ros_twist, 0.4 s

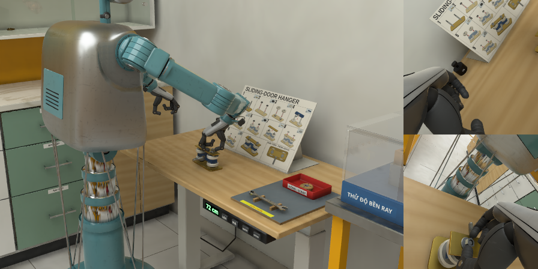R 424 -150 67, 0 1 -100, -83 55 0, 8, tips 17 31 106, 18 64 108, 6 43 74. L 427 194 142, 0 0 -100, -94 34 0, 27, tips 16 -18 106, 17 -76 107, 6 -44 74. Base. Camera -743 -1645 749, 57 76 -31, 80 -60 0

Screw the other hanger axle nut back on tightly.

right_twist: {linear: {x: -0.005, y: -0.002, z: 0.000}, angular: {x: 0.00, y: 0.00, z: 1.85}}
right_gripper: {position: 0.007}
right_thumb: {thumb_x: 0.000, thumb_y: 0.000, thumb_z: 0.000}
right_index: {index_x: 0.000, index_y: 0.000, index_z: 0.000}
right_middle: {middle_x: 0.000, middle_y: 0.000, middle_z: 0.000}
left_twist: {linear: {x: 0.000, y: 0.000, z: 0.000}, angular: {x: 0.00, y: 0.00, z: 0.00}}
left_gripper: {position: 0.027}
left_thumb: {thumb_x: 0.000, thumb_y: 0.000, thumb_z: 0.000}
left_index: {index_x: 0.000, index_y: 0.000, index_z: 0.000}
left_middle: {middle_x: 0.000, middle_y: 0.000, middle_z: 0.000}
cmd_vel: {linear: {x: 0.000, y: 0.000}, angular: {z: 0.000}}
